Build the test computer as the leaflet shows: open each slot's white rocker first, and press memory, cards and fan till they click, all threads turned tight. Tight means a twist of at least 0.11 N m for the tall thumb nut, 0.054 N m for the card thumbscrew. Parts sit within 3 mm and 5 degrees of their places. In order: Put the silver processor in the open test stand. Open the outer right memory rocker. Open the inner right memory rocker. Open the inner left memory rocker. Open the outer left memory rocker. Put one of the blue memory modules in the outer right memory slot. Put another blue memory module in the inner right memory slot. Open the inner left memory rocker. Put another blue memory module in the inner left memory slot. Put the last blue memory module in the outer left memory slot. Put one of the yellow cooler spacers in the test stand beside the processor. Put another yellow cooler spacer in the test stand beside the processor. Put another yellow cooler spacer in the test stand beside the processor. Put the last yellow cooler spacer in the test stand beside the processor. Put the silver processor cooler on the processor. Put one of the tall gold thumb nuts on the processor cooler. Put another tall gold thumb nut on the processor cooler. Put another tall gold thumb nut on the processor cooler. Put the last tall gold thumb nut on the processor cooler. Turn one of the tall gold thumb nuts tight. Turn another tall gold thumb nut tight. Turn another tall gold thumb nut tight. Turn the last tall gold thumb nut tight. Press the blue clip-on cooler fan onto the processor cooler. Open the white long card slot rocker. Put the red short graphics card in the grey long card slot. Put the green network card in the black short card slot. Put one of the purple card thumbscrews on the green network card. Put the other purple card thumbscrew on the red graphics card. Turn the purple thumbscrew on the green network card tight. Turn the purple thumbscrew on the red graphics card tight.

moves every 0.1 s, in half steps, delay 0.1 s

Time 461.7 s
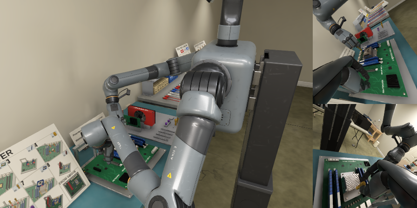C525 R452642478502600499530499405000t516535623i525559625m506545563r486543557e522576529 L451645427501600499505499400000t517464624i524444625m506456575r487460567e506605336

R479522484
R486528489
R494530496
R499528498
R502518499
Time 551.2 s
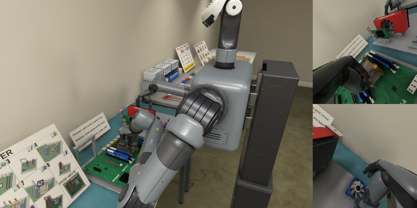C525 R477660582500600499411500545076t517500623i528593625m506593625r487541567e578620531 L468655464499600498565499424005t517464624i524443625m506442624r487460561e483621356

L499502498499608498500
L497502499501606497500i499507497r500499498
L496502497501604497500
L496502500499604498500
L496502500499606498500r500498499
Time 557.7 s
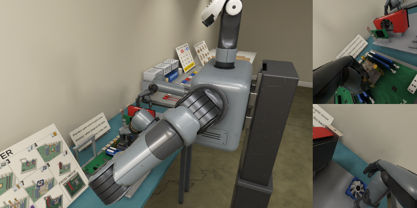C525 R477660582500600499411500545076t517500623i528593625m506593625r487541567e578619531 L468655464499600498565500424005t518465623i524443625m506443624r487460561e467603356

L499500498501600497500r500499497e462400490
L499500498501590497500
L497502499501582497500
L497500499502576499500r500499499
L495500498500574500500
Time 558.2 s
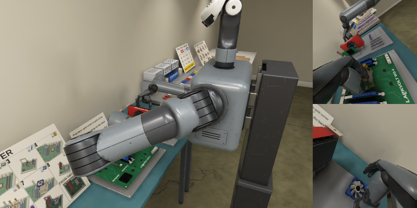C525 R477660582500600499411500545076t517500623i528593625m506593624r487541567e578619531 L468656463499600499480499402005t518464623i524444624m506443624r487459558e457578356

L496500500498578501500e485496547
L496500500497588499500t500486495r500499499
L496500500499600498500
L496500502499606498500
L499500503499610498500
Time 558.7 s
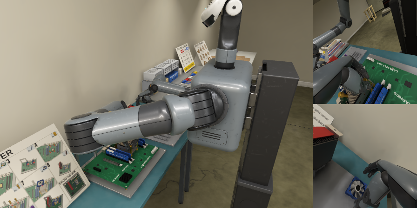C525 R477660582500600499411500545076t517500623i528593625m506593625r487541567e578620531 L467656463499600499416499446005t518464623i524443624m506442624r486457557e453576370

L499500503499612498500
L499500503498610501500e507502601
L499500503498610501500e511484599
L501500502498608501500
L501500502498596501500t499487496e515488566
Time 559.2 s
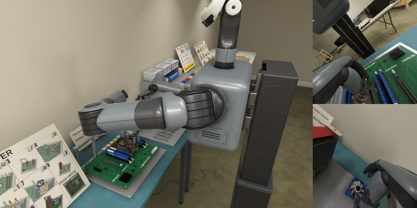C525 R477660582500600499411500545076t517500623i528593625m506593625r487541567e578619531 L467655463500600500410500544004t518464623i524443624m506442624r486457556e454578396

L501500502498574501500
L500500500498540501500t496489496i499509497
hold
L502500499500504500500
hold
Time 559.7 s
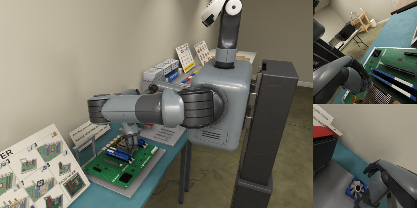C525 R477660582500600499411500545076t517500623i528593625m506593625r487541567e578619531 L466655464500600499445501584003t520462623i524442625m506442624r486457556e456576406

Lt495489496
L500500500500500500500t497493498i500506498m500505498
L502500499500498500500t499498500i500501500m500501500
L502500499500496500500t500501500i500499500m500499500
L500498500500494500500t500501500i500498500m500498500
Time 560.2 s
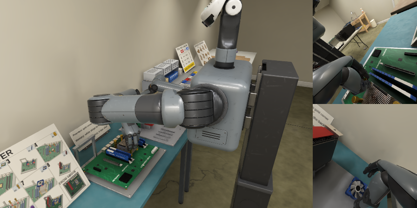C525 R477660582500600499411500545076t517500623i528593625m506593625r487541567e578619531 L467655464500600498445501584004t519463623i524442625m506442625r486457556e456576406

L500496500500490500500t500502500i500498500m500498500
L499494498500482500500t500503500i500498500m500497500
L499494498503466501500t500505500i500496500m500496500
L501498497501434502500t501505500i500497500e489500459
L501500497500408500500t500502500
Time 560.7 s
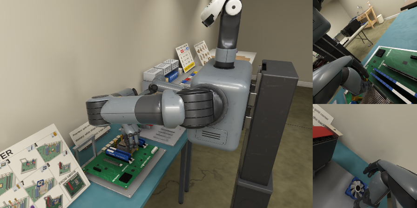C525 R477660582500600499411500545076t517500623i528593625m506593625r487541567e578619531 L467654464500600499432501573011t519466623i525439625m506438625r486457556e455577403

L499498498502396499500t499501501i500499500r500502504e485500423
L501500497502394499500t498501501r500501505
L501500497500394500500r500500506
L501500497500394500500t498501500r500501506e498486405
L502498499502394499500r500501505
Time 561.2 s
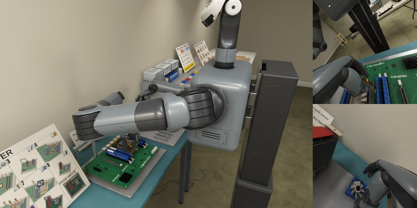C525 R477660582500600499411501545076t517500623i528593625m506593625r487541567e578619531 L467655463499600499401499488017t518470624i525436625m506437625r487458561e452577382

L502500499503400501500
L504500498506418504500e509472436
L504500498507434505500r500500501
L504500500507438505500
L507500501507444510500
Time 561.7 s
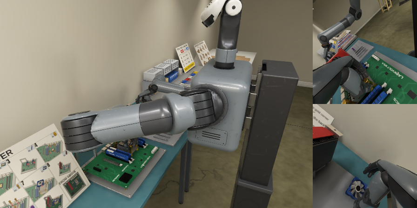C525 R477660582500600499411500545076t517500623i528593625m506593625r487541567e578620531 L467655463497600500443498418017t517470624i525436625m506437625r487460566e453570363

L509500500507454514500e523556456
L507500501506456517500e534594452
L504500500506454517500e541602465
L503500501505452520500
L504504505500434527500
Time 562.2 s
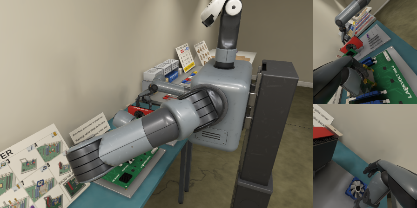C525 R477660582500600499411500545076t517500623i528593625m506593625r487541567e578619531 L468655463485599501486499401017t517470624i525436625m506437625r487460567e460585352

L504504509497412535500
L505500511493410537500
L504498509490422529500
L504498507492452520500
hold
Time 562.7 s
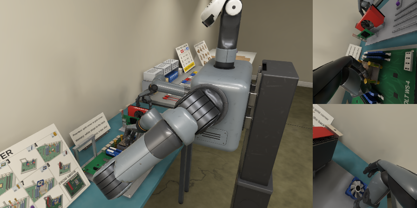C525 R477660582500600499411500545076t517500623i528593625m506593625r487541567e578619531 L468655464465591478555501416017t517470624i525436625m506436625r487460567e469611368

hold
hold
hold
hold
hold
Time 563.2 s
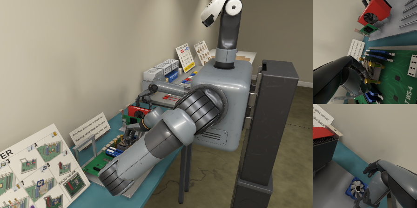C525 R477660582500600499411500545076t517500623i528593625m506593625r487541567e578619531 L468654464463589474561502420017t517470624i525436625m506436625r487460567e470613372

hold
Le506508499
Le530530494
Le551550491
Le563554492
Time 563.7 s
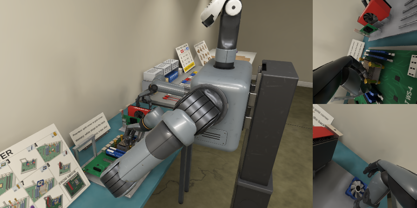C525 R477660582500600499411501545076t517500623i528593625m506593625r487541567e578619531 L468655464463589474560501420017t517470624i525436625m506436625r487460567e473616371

Le566552494
L499500498e568548498
Le572546501
L499500498e559532502
Le530514501
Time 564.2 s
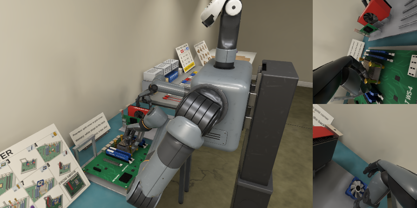C525 R477660582500600499411501545076t517500623i528593625m506593625r487541567e578620531 L469654464464590474560501420017t517470624i525436625m506436625r487460567e491630370

hold
hold
L500502500t500497500i500505500m500504500
L503504501t500495500i499506500m500506500
L503504501i499507500
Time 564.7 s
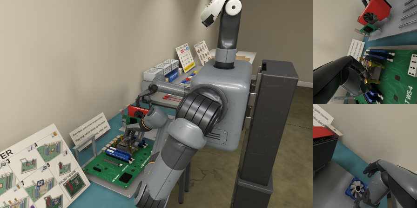C525 R477660582500600499411500545076t517500623i528593625m506593625r487541567e578619531 L468655464463589474560501420016t517470624i525437625m506437625r487460567e495632370

L502504499500504500500t500495500m500506500
L501504497500512500500t500499500i500503499m500501500
L501502497500522500500t502489496i499508497m500505497r500500499
L500502496500542500500t503478492i499513495m500510494r500500497
L501500493499560498500t504472488i499516494m500513493
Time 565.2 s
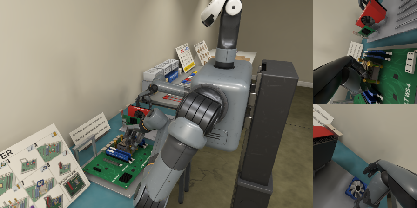C525 R477660582500600499411500545076t517500623i528593625m506593625r487541567e578619531 L469655464461589477553502415008t516466624i525442625m506442625r487460567e494631367

L501500493499566498500i499515494r500500497
L499500494500568500500i499516493m500513493r500500497e451438431
L499500494500570500500i499517493r500500497
L499500494500570500500r500500497
L499500494499568498500
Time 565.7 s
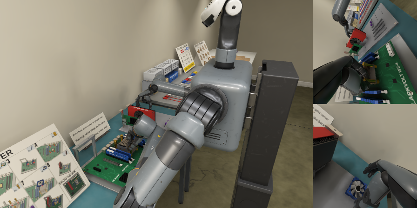C525 R477660582500600499411500545076t517500623i528593625m506593625r487541567e578620531 L469656464455589503495500400005t517464623i524442625m506443624r487459562e482617349

L497500495499568498500r500499497
L496502493501568497500
L496502493499568498500
L495502494499564498500t502474489r500499498
L493502495499560498500e459430534
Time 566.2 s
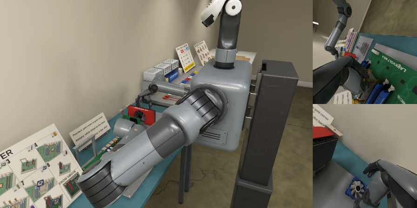C525 R477660582500600499411500545076t517500623i528593625m506593624r487541567e578620531 L468656463467590528436500423005t518464623i524442625m506443624r487459558e465590346

L493502495498562501500e476476534
L493502495498566501500
L494500496499564498500
L495500498499556498500
L497500499499536498500
